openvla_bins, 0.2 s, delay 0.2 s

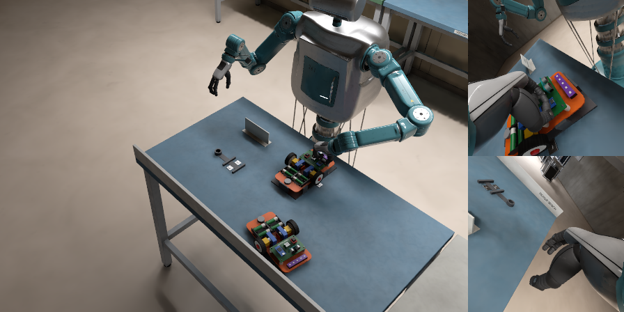R -60 -311 2146, 0 72 69, -74 47 -48, 62, tips 15 8 124, 24 85 125, 6 86 125. L 358 27 1892, -1 72 69, 68 51 -52, 0, tips 17 -40 105, 20 -50 106, 7 -43 69. Base. Camera 1389, 0 -72 -69

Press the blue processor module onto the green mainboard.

128 128 128 128 128 128 166 128 128 128 128 128 128 128 128 128 128 122 123 128 128 128 0 128 128 128 128 128 128 128 128 127 128 128 128
